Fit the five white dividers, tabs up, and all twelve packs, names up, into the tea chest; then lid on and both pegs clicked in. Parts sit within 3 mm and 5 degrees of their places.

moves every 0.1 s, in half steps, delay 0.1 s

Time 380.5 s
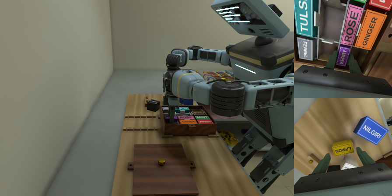C522 R541604525500600499593499463081e587548588 L531612448500600500504499400035e563552379

R500510500 L500482500
R502520500 L500470500
R502526498 L500464500
R500528500 L500460500
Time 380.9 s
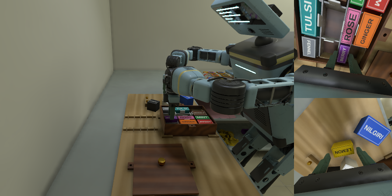C522 R541607525500600499593499463081e587549588 L531608448500600500504500400035e563550379

R500524500500500502497 L500466500
R500516500 L500478500
R500506500500500500497 L500488500
R500502500
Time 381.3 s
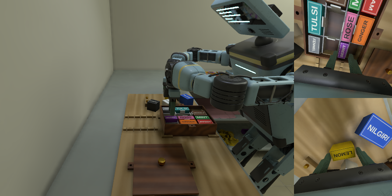C522 R541612525500600499593500463075e587551588 L531601449500600500504500400035e563547379

R500500500500500500497
hold
R500500500500500500497
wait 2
R500488500500500500497 L498500494500496500510
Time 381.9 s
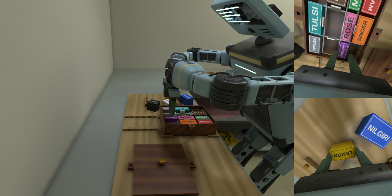C522 R541612525500600499593500463071e587551588 L531601449500600500504500400035e563546379

R500472500e500482502 L495500482500488500500
R502448494 L490500457500472500500e510494462
R507432484500498500500 L485500431500456500500e514494447
R516422461500492500500 L478498411502442500500e521496433
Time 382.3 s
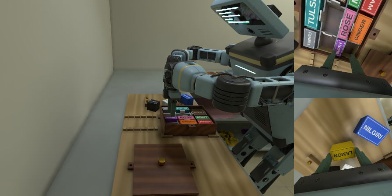C522 R542604525500600499593500463071e587548588 L530601442500600500519500402045e564546376

R527428437500486500500 L475502399500434500500e527502427
R540446414500480500500 L473500393500430500500e531500427
R551472400500476500500 L473500393500430500500e531500435
R559492395500474498500 L475502393500430500500e531500441
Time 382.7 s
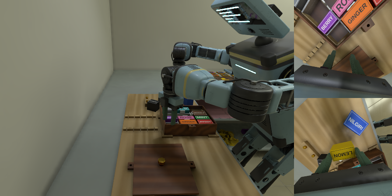C522 R549591510500600499597500475071e581542583 L524601421500600500563500422045e569546361

R563500393500474498500 L473500393500430500500e533500445
R569504393500474500500 L473502393500430500500e532500449
R571506399498476500500 L475508395500430500500
R562504417498480500500 L477524401500434500500
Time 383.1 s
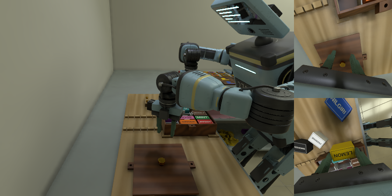C522 R563591487500600499600500494071e569540567 L519602398500600501593500464045e576546349

R547504438498486500500 L476542411500442500500
R528506463500492498500 L483558435498458500500
R511504484500496498500 L490560461498474500500
R502502498 L495544484
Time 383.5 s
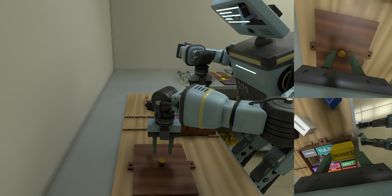C522 R572592476501600499600499503071e562540553 L515611381501600500600499502045e581550343

L498524496
L500510500500500500500
hold
hold
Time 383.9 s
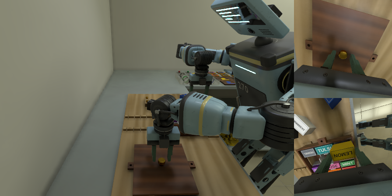C522 R572592476501600499600499503071e561540553 L515616379501600500600499505045e581553343

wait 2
R500502500
R502506500500500502500
R502514500
R502520500
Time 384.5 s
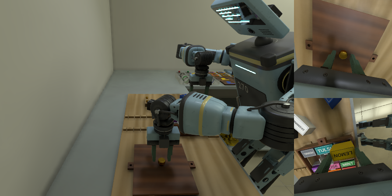C522 R572593476500600499600500503071e561541553 L515616379501600500600499504045e581553343

R500528500
R500534500
R500536500
R500536500
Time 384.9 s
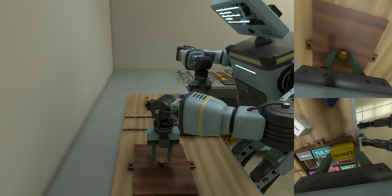C522 R572599476500600499600500503071e561544553 L515616379501600500600499504045e581553343

R500532500
R500526500
R500514500
R500506500
